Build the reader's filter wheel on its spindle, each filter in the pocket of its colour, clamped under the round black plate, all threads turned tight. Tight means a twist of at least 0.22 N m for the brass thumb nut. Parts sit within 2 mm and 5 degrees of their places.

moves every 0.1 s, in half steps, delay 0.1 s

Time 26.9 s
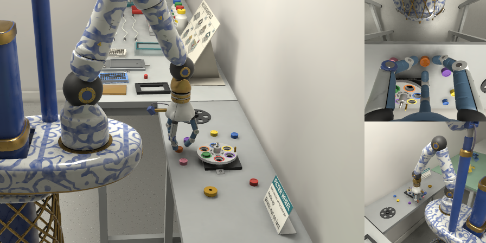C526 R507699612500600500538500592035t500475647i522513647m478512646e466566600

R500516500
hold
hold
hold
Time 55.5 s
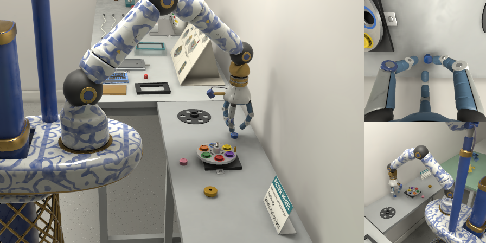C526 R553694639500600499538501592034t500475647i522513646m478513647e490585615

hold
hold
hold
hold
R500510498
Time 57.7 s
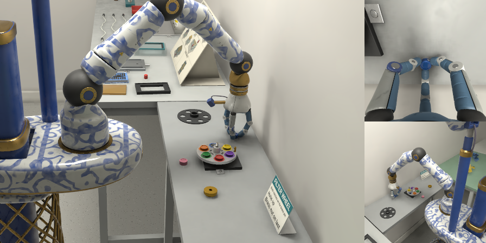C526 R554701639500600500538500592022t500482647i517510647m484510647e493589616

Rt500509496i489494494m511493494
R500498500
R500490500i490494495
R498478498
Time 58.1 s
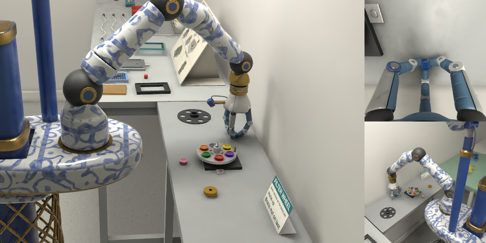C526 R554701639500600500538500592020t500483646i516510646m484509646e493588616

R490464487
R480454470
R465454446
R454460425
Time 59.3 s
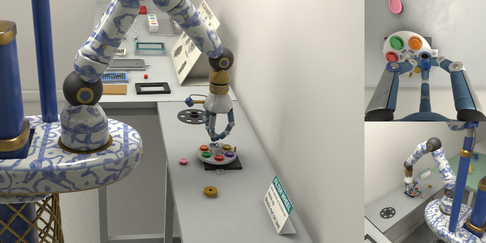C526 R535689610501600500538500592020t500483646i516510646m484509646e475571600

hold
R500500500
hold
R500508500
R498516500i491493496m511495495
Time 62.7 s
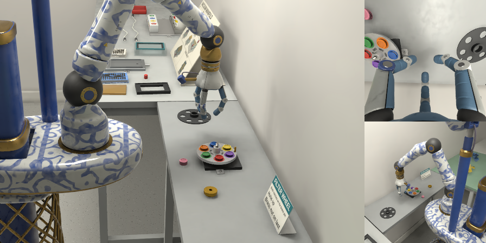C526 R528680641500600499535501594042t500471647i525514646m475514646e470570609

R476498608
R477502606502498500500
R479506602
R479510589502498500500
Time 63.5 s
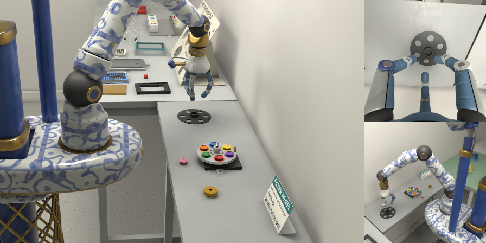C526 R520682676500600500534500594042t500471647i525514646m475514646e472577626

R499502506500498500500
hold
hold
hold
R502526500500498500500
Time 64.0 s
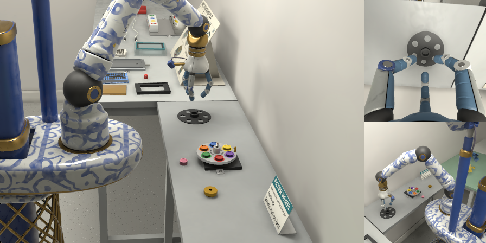C526 R519683677500600500533500594042t500471647i525514646m475514646e472578626

R502552500500494500500
R502562500500494500500
R500560500500494500500
R500548500
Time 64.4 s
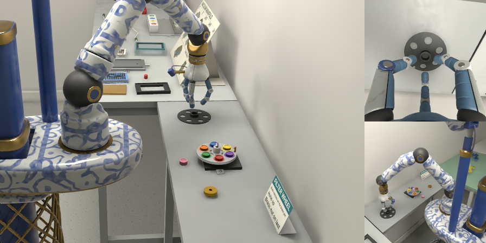C526 R520693677500600499530501596042t500471647i525514646m475514646e476582630

R500534500
R500522498
R500514500
hold
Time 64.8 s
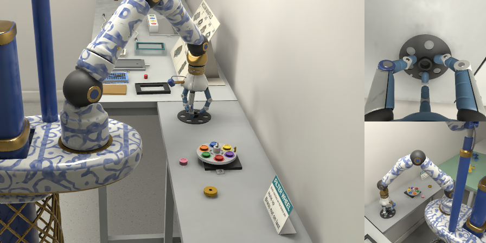C526 R520700677500600499528501596042t500471647i525514646m475514646e478585632

R500502500
Rt500503500i498499500m502499500
Rt500505500i496498500m504498500
Rt500505500
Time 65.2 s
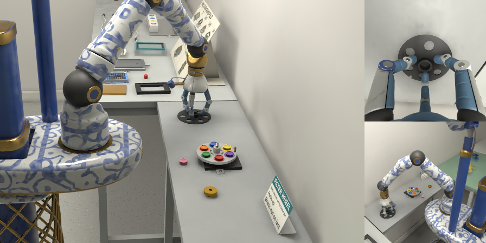C526 R520701677500600500528500596038t500473647i524513646m476513646e478585632

Rt500505500i496498500m504498500
Rt500505500i496498500m504498500
Rt500505500i496498500m504498500
Rt500499500i496498500m500501500
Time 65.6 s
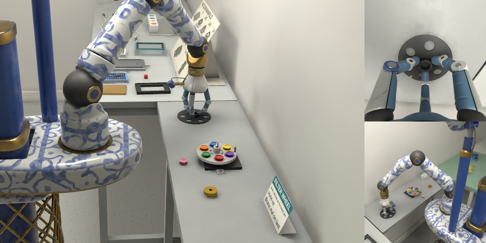C526 R520701677500600500529500596028t500479647i519511647m480512647e478585632

Rt500499500i499499500m499500500
Rt500510496i490494495m511493495
Rt500518492i481489489m520488489
R500498498t500516493i483490490m519489490
R500488500t500517492i480489489m521488489
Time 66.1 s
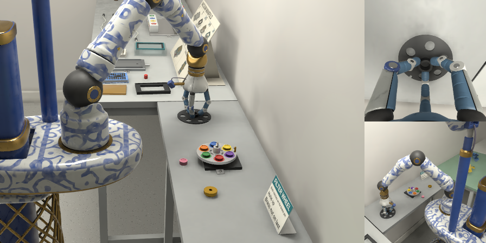C526 R520701677500600500528500596025t500480646i518510646m481511646e478585632

R500478498i481489489
R502462486
R506450469502498500500
R513448442500490500500t500518491i478487487m523486486
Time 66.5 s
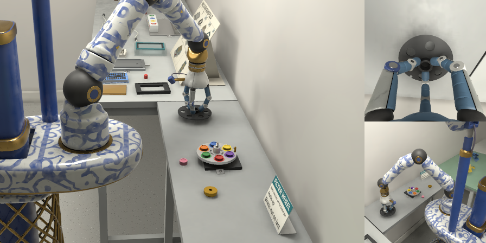C526 R520693674500600500528500596025t500481646i517510646m481511646e476581627

R518452419500482500500t500520490i476486485m526485484
R518460405500476500500t500523488i473484482m528483481
R519468399498472500500
R521474398498472500500
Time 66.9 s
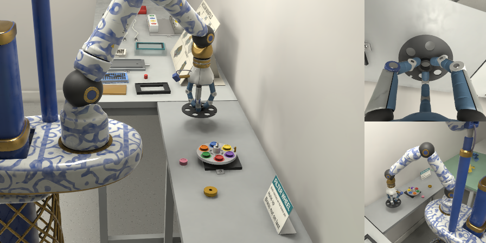C526 R525685654501600500511500599024t500481646i517510646m482511646e473573614

R521480398498474502500t500522488
R521484396498476502500
R521488396500476500500
R521492396500476500500
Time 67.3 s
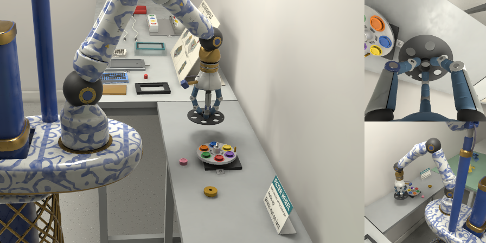C526 R529681632500600501492499600024t500481646i517510646m482511646e471569603

R521496394498474500500
R521500398498474500500
R518506405498476500500e505500475
R516508419500480500500e508502481
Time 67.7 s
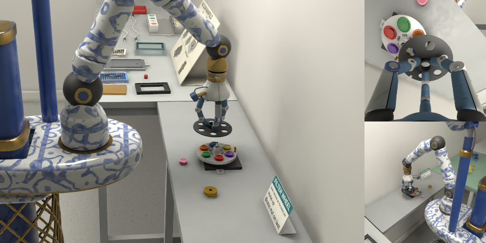C526 R534681610500600500474500597024t500481646i517510646m482511646e471568595

R514508438500486500500
R509508459
R505506475498498500500
R503502490
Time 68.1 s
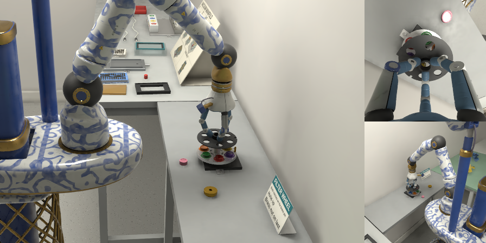C526 R536683600500600500468499595024t500481646i517510646m482511646e473569592

hold
hold
Ri474485483m528484482
R498502498500500498500
R499516496499498496500
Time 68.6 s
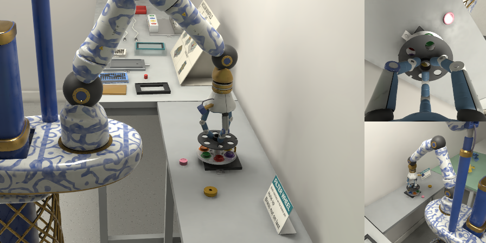C526 R536683599500600500467500595024t500481646i517510646m482511646e473569592

R499528496
R500528498500498498500
R498520498
R500512500
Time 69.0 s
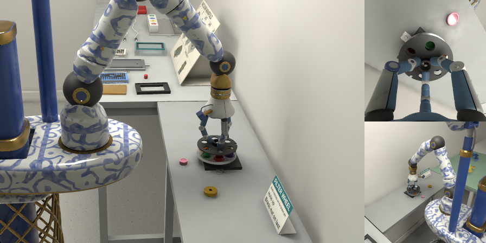C526 R536689599502600500466501594024t500481646i517510646m482511646e476570592

R500510500
R500510500
R500508500
R500504500
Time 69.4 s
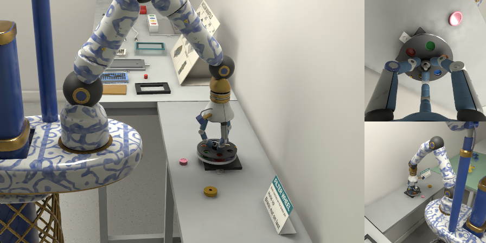C526 R536691599502600500466501594024t500481646i517510646m482511646e477571592

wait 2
Rt500512495i486492493m516491492
Rt500501500i499500500m501500500
Rt500499500i501500500m499500500
Rt500499500i501501500m499501500
Rt500498499i501501499m499501499
Rt500498499i502501499m498501499
Rt500494500i505502500m496502500
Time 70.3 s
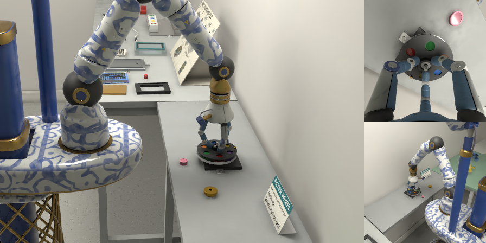C526 R536692599502600500466501594030t500478646i520512646m479513646e477571592

hold
Rm498500501
Ri501501501
R500496500i501501501
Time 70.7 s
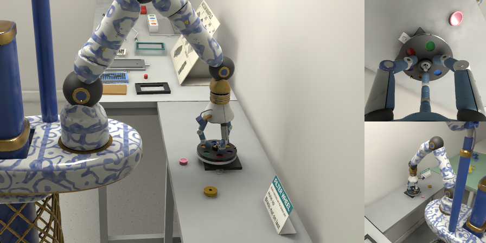C526 R536691599502600500466501594039t500473646i524513646m476514647e477571592

R500488500
R499476496
R499464492
R497462478t500496500i503502500m496502500
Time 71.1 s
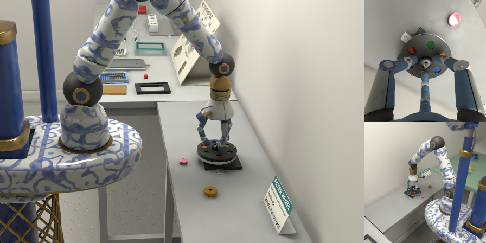C526 R536687598502600500466501594039t500472646i524514647m476514647e474569592

R494470456500498502500
R492486435
R489500415
R486512405500498502500t500499500
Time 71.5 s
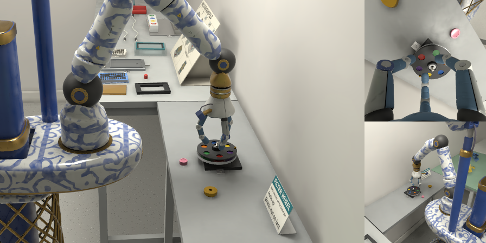C526 R534683585501600500465500594047t500469647i527516647m472516647e471568587

R485520401
R488526405
R489528413
R490528423498498500500
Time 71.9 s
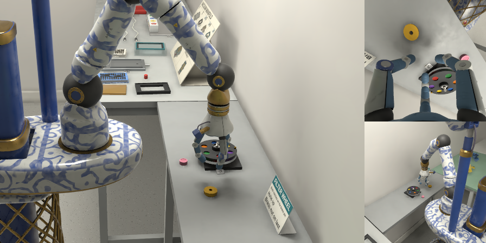C526 R531688564501600501464500593048t500468647i527516647m472516647e474570579

R492524439
R494518456
R497512474
R498508486
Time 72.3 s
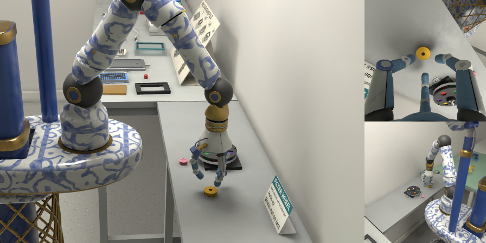C526 R530693554500600500463500593048t500468647i527516647m472516647e476572575

hold
hold
hold
R497514494
R494528487
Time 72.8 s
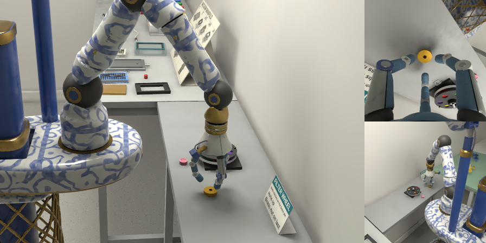C526 R530693553501600500463500593048t500468647i527516647m472516647e477573574

R497532490
R500528498
R500522500
R500516500
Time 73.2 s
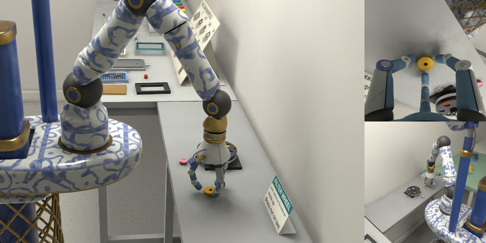C526 R529700552500600500463500593048t500468647i527516647m472516647e481575572

hold
hold
Rt500503500i497498500m503498500
Rt500505500i495497500m505497500
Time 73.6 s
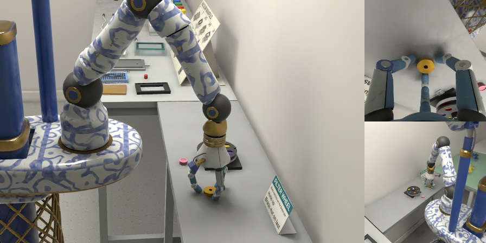C526 R529701552501600500463500593047t500468647i527516647m473516647e481576571

hold
Rt500505500i495497500m505497500
Rt500505500i495497500m505497500
Rt500505500i499500500m501500500
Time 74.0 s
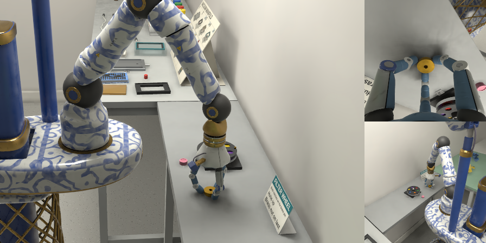C526 R529701552501600500464500593035t500475647i522513647m477513647e481576572

Rt500505500
Rt500505498i491495496m510495496
Rt500510495i483490492m518490492
Rt500512494i480488490m521487490
Rm519489490
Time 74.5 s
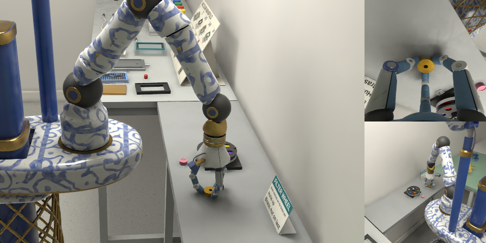C526 R529702552501600500464500593032t500477646i521512647m479512647e481576571

R500490500i481491491
R500480500m518490491
R501472506500494500500
R502468512500486502500
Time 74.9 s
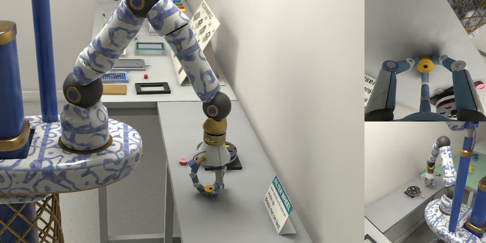C526 R529699552501600500463500593031t500477646i521511646m479512647e479574572

R503466522500478502500
R504468530500474500500t500514493i479490489m520489489
R505470542500468500500t500515493i478490489m521488489
R507472552500466500500
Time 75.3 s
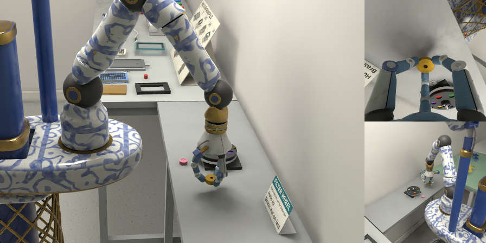C526 R530692557500600500448500585031t500477646i521511646m479512647e475571576

R508474560502466500500
R508474565502464500500
R511476567500464500500
R511478569500464500500
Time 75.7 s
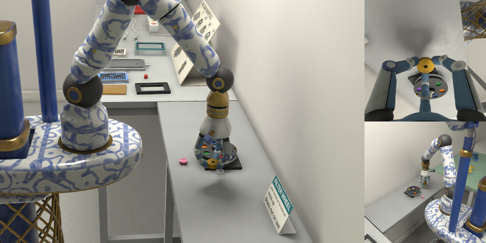C526 R532686570501600500427501568031t500478646i521512646m479512647e472569580

R509482571500464502500
R509486569500466502500
R510488565502466500500
R510490561502464500500
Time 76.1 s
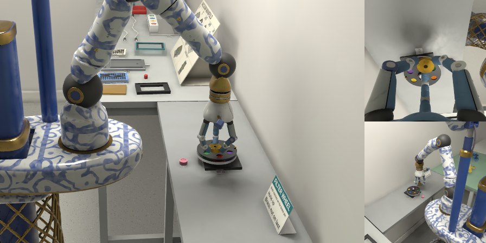C526 R534683586500600499412500547031t500478646i521512646m479512647e471568584

R507494552500466500500e506500517
R506498544500468500500e506502515
R504500534502474500500
R503502522502480500500
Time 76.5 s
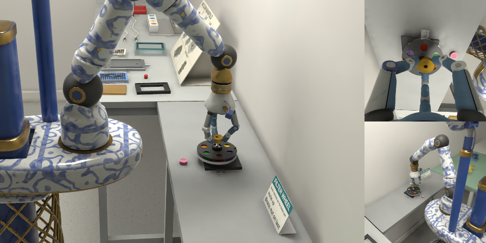C526 R536682596500600499403500523031t500478646i521512646m479512647e473569586

R502504514502486500500
R501506510500492500500
R501504504
hold
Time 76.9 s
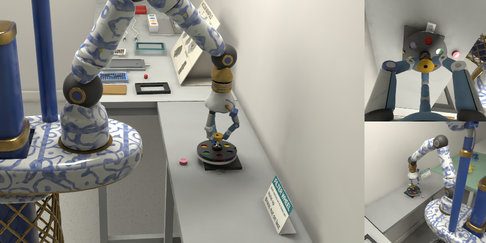C526 R536683599500600500401500514031t500478646i521512646m479512647e474569587

hold
R502506500
R502514500
R502516500
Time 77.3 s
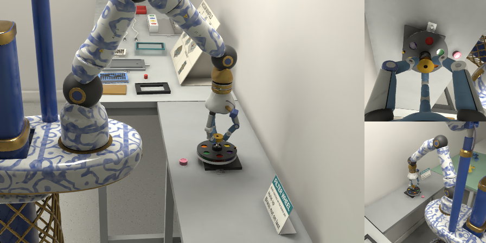C526 R536685599500600500401500515031t500478646i521512646m479512647e475570587

R500514500
R500510500
R500508500i477490489
hold
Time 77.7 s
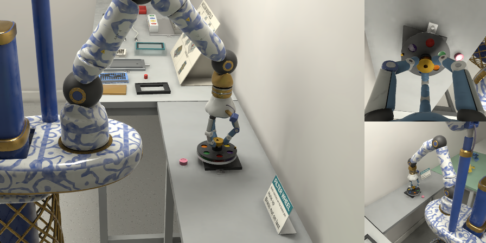C526 R536687599500600500401500515031t500478646i521512646m479512647e476571587

R498504502
hold
hold
R500502502500546500500
R500502502500592500500
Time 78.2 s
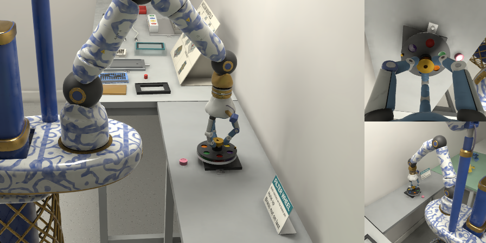C526 R536687599500600500404500527031t500477646i521511646m479512646e476570587

R500502502500612500500
R500502502500614500500
R500502502500614498500
R500502502500612498500
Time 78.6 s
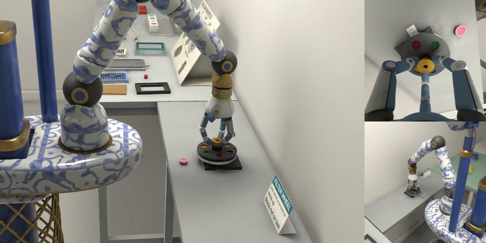C526 R536687599500600500455500589031t500477646i521511646m480512646e476570591

R500502502500612500500i477492489
R500502502500614500500
R500502502500614500500e500502528
R502502502500614500500
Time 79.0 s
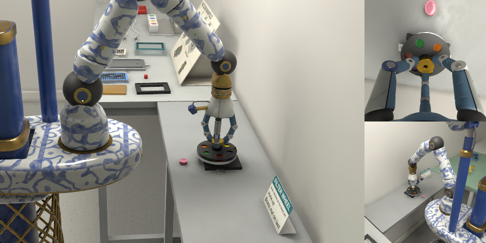C526 R536687599500600500536500593031t500477646i521511646m479512646e475570596

R502502502500612500500
R502502502500612498500
R502502502500614498500
R502500502500614500500
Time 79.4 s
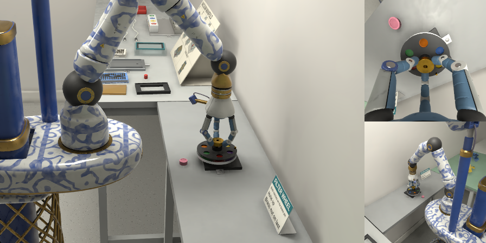C526 R536687599500600500593500536031t500477646i521511646m479511646e475571601

R502500500500614500500
R502502500500612500500
R502500500500612498500
R502500500500612498500e498506534
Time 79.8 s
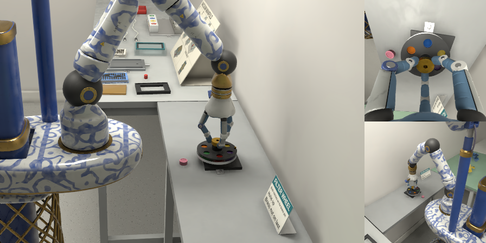C526 R536687599500600500589500455031t500477646i521511646m479511646e475571606

R502500500500614500500
R502500500500614500500
R502500500500612498500
R502500500500610498500
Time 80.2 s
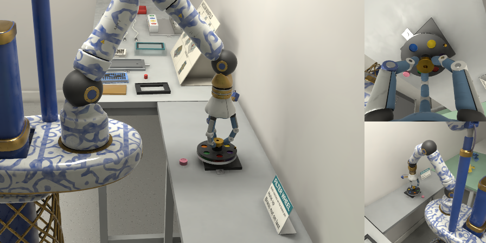C526 R536687600500600500526500403031t500477646i520512646m479511647e474573613

R502500500500612500500
R500500500500612500500
R500500500500610500500
R500500500500610500500
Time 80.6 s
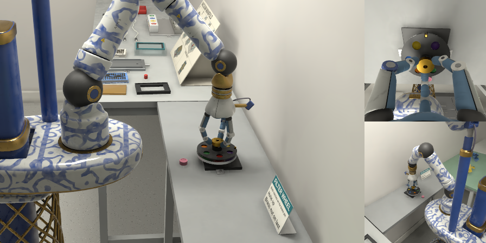C526 R536688599500600500445500416031t500477646i520512646m479512647e474576620

R500500500500610500500
R500498500500612500500e498526547
R500498500498612500500
R500498500498610500500
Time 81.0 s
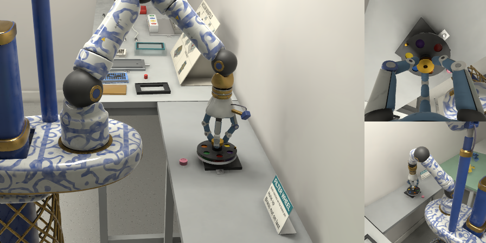C526 R536688599500600500401500484031t500477646i520512646m479512647e474581629

R500498500500612498500
R500498500500604498500e503542554
R500498502500564500500
R502498502500524500500
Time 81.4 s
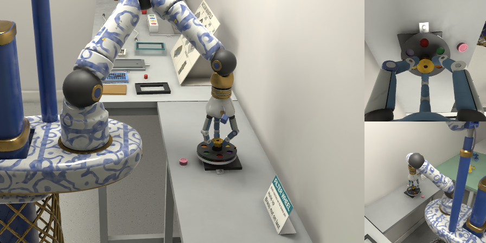C526 R536688599500600500414500551031t500478646i521512647m479512647e475588639

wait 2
Rt500511495i482493492m516490492
Rt500504499i494497498m505497498
R500498502t500499500i501500500m499500500
Rt500499500i500501500m499500500
Rt500498500i500501500m498501500
Rt500498500i501501500m498501500
